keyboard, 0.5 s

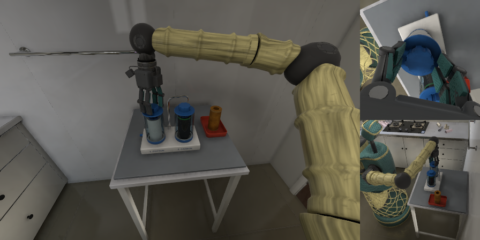R -111 281 491, -1 100 0, 49 1 87, 63. Camera 508, 0 58 81, 100 0 0

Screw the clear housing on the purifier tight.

> x23
